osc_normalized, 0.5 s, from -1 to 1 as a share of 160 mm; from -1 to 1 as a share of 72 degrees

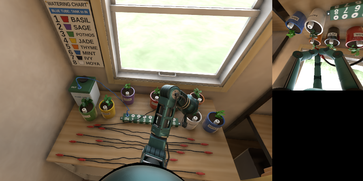R 549 -230 251, 55 -37 -75, 64 77 8, 4, tips 0 -7 150, 10 6 151, -10 6 151. Base. Head 6 48. Camera 108 9 838, 66 7 -75, 11 -99 0

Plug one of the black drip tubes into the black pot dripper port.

[0.535, 0.023, -0.022, 0.399, -0.165, -0.052, 0.84, 0.000, 0.000, 0.000, 0.000, 0.000, 0.000, 0.000, 0.000, 0.000, 0.000, 0.000, 0.000, 0.000, 0.000]
